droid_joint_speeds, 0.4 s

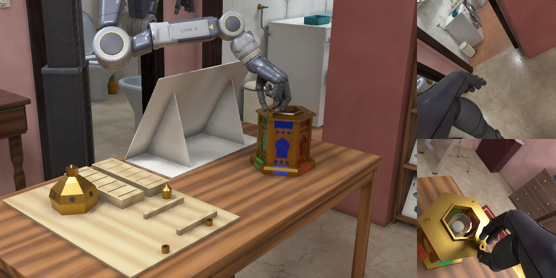R joints 80 26 -87 95 9 -63 29, 487 -307 186, 0 -1 -100, 96 -29 0, 17, tips 14 31 124, 24 62 125, 6 63 125, -10 42 59, -21 40 54. L joints 79 20 -11 119 9 -102 -3, 243 549 355, 0 0 -100, -50 -86 0, 96, tips 15 12 123, 21 -106 124, 4 -106 125, -13 -107 122, -28 -104 102. Torso joints 792. Base. Camera 283 -1621 553, 3 94 -33, 100 -3 1

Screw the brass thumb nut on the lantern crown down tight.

[-0.07, 0.80, -0.18, -0.45, 2.15, 0.42, -2.28, 0.82, 0.000, 0.000, 0.000, 0.000, 0.000, 0.000, 0.003, 0.001, 0.000, 0.000, -0.001, 0.009, 0.002, -0.003, 0.007, 0.00, 0.00, 0.00, 0.00, 0.01, 0.00, 0.00, 0.00, 0.000, 0.000, 0.000, 0.000, 0.000, 0.000, 0.000, 0.000, 0.000, 0.000, 0.000, 0.000, 0.000, 0.000, 0.000, 0.000, 0.000, 0.000, 0.000]
